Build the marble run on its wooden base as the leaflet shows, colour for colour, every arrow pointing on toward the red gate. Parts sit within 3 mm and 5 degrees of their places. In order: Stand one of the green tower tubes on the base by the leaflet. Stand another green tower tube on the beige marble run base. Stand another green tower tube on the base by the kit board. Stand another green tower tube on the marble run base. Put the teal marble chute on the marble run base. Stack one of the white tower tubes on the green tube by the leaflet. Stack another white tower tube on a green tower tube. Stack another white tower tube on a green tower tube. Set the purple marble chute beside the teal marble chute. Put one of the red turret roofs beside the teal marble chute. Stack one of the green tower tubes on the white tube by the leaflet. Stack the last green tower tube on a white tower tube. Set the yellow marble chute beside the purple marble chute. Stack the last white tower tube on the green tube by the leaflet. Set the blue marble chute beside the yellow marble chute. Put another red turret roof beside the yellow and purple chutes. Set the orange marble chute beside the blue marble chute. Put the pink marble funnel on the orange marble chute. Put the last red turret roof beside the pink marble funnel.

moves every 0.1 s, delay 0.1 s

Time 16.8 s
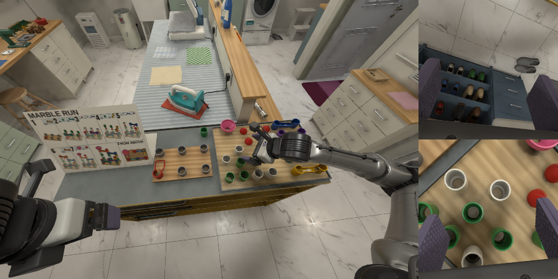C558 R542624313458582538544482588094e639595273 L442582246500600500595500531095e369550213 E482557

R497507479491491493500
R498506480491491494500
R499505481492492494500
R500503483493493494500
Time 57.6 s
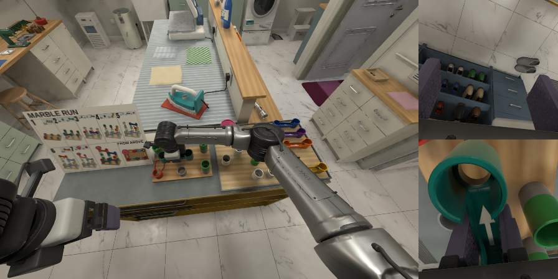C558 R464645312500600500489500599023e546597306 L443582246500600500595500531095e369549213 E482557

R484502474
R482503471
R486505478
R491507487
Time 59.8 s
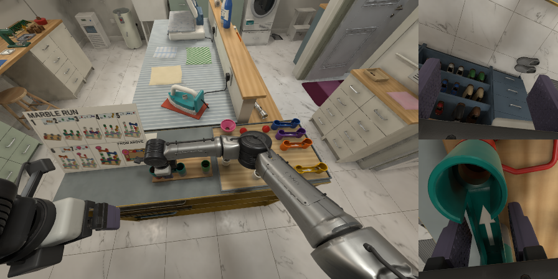C558 R457651300500600500488500599042e538602302 L442582246500600500595500531095e369549213 E482557

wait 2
R500494500
R500485500
R501473501
R504465501500500500510
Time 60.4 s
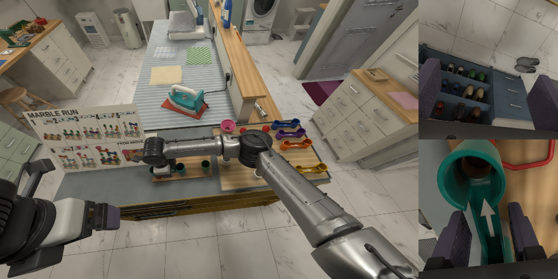C558 R457644300500600500488500599042e539599303 L442582246500600500595500531095e369549213 E482557

R513470503500501500500
R524479506500503500500
R537491508500504500500
R546498510500505500500
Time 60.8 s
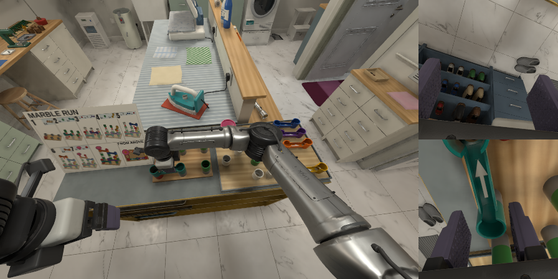C558 R467635302499600500492500600052e548595307 L442582246500600500595500531095e369549213 E482557

R550502511500506499500
R550502511500506499500e549499504
R550502511499506500500e550498501
R550502511499506500500e550498498
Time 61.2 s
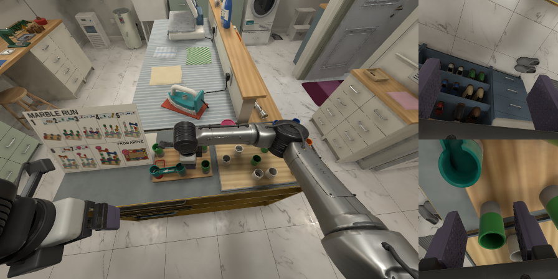C558 R489635307500600500501500600052e570596309 L442582246500600500595500531095e369549213 E482557

R550502511500506500500
R550502511500506500500
R549502511500506499500
R546503511500506499500
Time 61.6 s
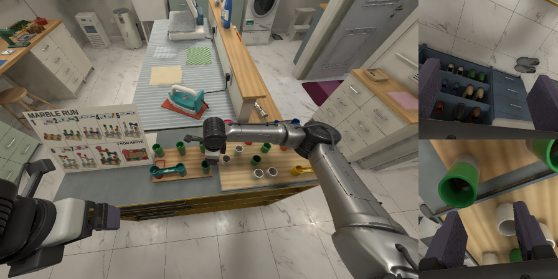C558 R510636312500600500510500599052e592595306 L442582246500600500595500531095e369550213 E482557

R537509509500504500500
R526516506500503500500
R513517502
R504513501
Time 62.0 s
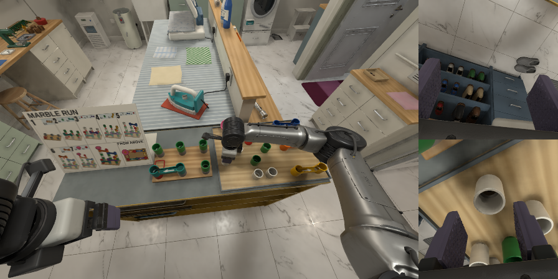C558 R522642315500600500515500599052e603596302 L443582246500600500595500531095e369550213 E482557

R501507500
R500502500
R500500500
hold
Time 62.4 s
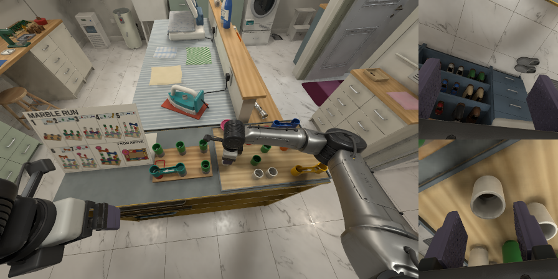C558 R523644315500600500515500599052e603597301 L442582246500600500595500532095e369550213 E482557

hold
R498507500
R497515501
R497523500
R499526500499500500480
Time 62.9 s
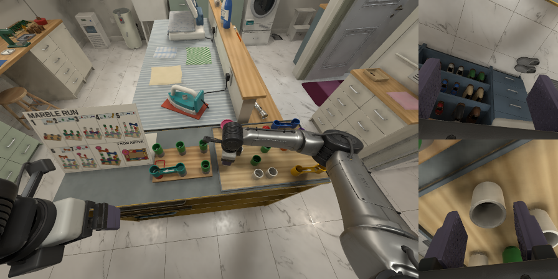C558 R522650315500600500515500599052e602600301 L442582246500600500595500531095e369550213 E482557

R500521500
R500514500
hold
hold
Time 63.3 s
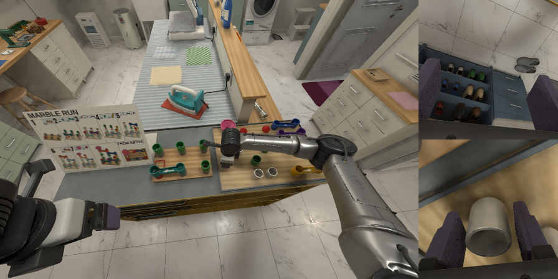C558 R522656315500600499515501599044e601603300 L442582246500600500595500531095e369549213 E482557

R500500500
R500500500500500500490
R500500500500500500490
R500500500500500500490
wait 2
R499491500
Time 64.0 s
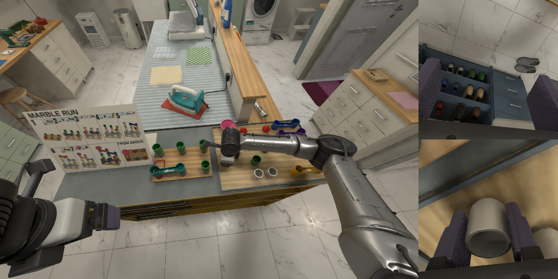C558 R522656315500600499515501599039e601603300 L442582246500600500595500531095e369550213 E482557

R498481501
R493469502e495485508
R487462502e489482511
R479463503
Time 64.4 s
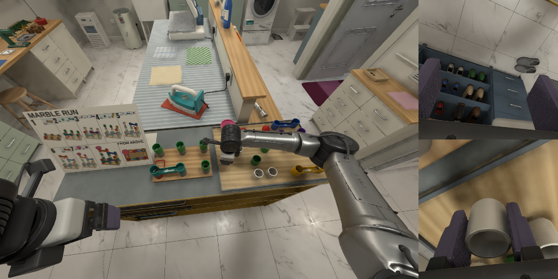C558 R519646316500600500515500599039e599597303 L443582246500600500595500531095e369549213 E482557

R471469504
R462477505
R455483506
R449490506
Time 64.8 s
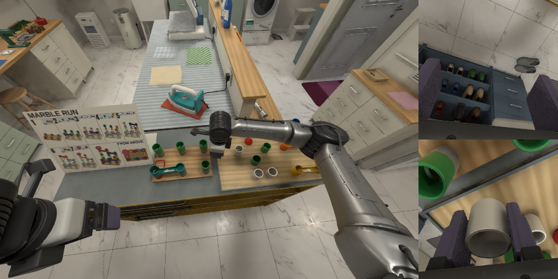C558 R505634318500600499515501599039e584593308 L443582246500600500595500531095e369549213 E482557

R445495507
R444499507
R444500508
R444500508e444492497
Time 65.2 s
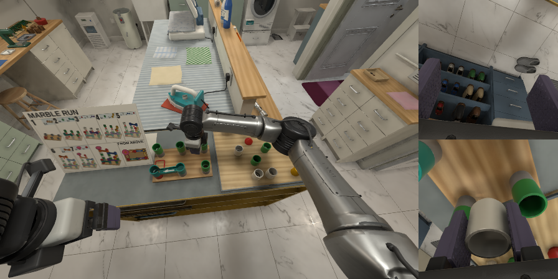C558 R482632320500600499515501599039e559593310 L442582246500600500595500531095e369549213 E482557

R444500508
R444499508
R444499508
R449500507
